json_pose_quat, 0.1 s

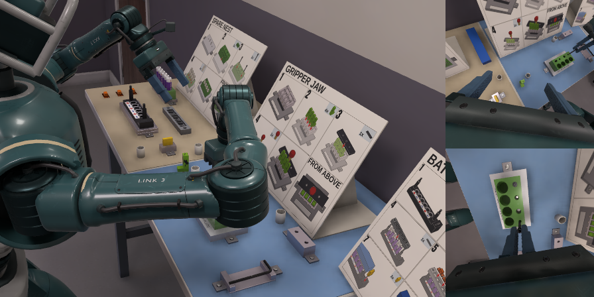R 442 -96 104, 0 1 -100, 100 9 0, 9. L 430 232 219, 47 -40 -79, -65 -76 0, 110. Base. Camera 39 -939 692, 36 81 -46, 92 -40 3
{"right": {"position": [0.442, -0.096, 0.104], "rotation": [0.004, -0.674, -0.739, -0.004], "gripper": 0.009}, "left": {"position": [0.430, 0.232, 0.219], "rotation": [0.112, 0.887, -0.327, 0.307], "gripper": 0.110}, "base": [0.000, 0.000, 0.000]}

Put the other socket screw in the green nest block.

{"right": {"position": [0.443, -0.095, 0.098], "rotation": [0.000, -0.674, -0.739, -0.005], "gripper": 0.000}, "left": {"rotation": [0.113, 0.886, -0.328, 0.307]}}
